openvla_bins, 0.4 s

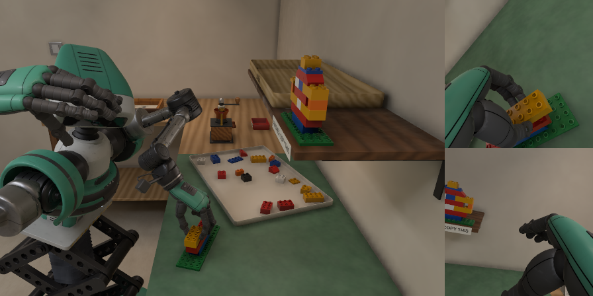R -195 -39 494, 64 54 55, 77 -43 -48, 96, tips 15 -12 123, 21 106 124, 4 106 125, -13 107 122, -28 104 102. L -73 219 886, 1 93 38, -96 -9 25, 25, tips 15 -28 124, 23 -68 125, 6 -68 125, -10 -43 56, -22 -42 51. Base. Camera 621, 1 -92 -39

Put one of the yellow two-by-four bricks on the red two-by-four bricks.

128 128 128 128 128 128 255 128 128 128 128 128 128 128 128 128 128 128 128 128 128 128 126 134 131 126 135 131 28 128 128 128 128 128 128 128 128 128 128 128 128 128 128 128 128 128 128
